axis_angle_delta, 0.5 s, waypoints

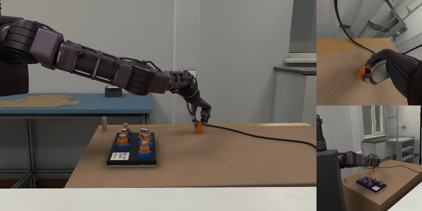R 651 -371 43, 0 0 -100, 92 -38 0, 23, tips 13 19 105, 20 55 105, 5 54 105, -8 34 53, -17 33 48. Base. Camera -335 -892 321, 79 58 -19, 59 -80 1

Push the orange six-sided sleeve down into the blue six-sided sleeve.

position: -4.6 2.3 6.9; rotation: 0.00 0.00 1.00 9.5; gripper: 0.8; thumb: 0.0 0.9 -0.2; index: -0.1 -0.5 -0.1; middle: 0.0 -0.4 -0.2; ring: 0.0 0.0 -0.4; little: 0.0 0.1 -0.4
